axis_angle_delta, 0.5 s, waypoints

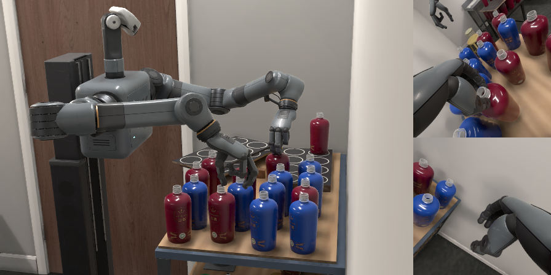R 522 -409 275, 0 0 -100, 100 0 0, 40, tips 17 18 124, 26 75 125, 6 75 124, -13 40 67. L 584 79 204, 0 0 -100, 18 98 0, 16, tips 16 -30 123, 25 -65 125, 6 -61 124, -13 -41 58. Base. Camera 755 -1728 803, -22 93 -29, 98 22 -3

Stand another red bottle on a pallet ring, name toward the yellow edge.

right position: 0.0 0.0 0.0; thumb: 0.0 0.0 0.0; index: 0.0 0.0 0.0; middle: 0.0 0.0 0.0; ring: 0.0 0.0 0.1
left position: 0.0 2.0 1.0; rotation: 0.00 0.01 1.00 10.4; gripper: 0.2; thumb: 0.3 -2.5 -0.9; index: -0.1 1.5 -0.5; middle: 0.0 1.1 -0.5; ring: 0.0 -0.1 -0.2
base: 0.0 0.0 0.0
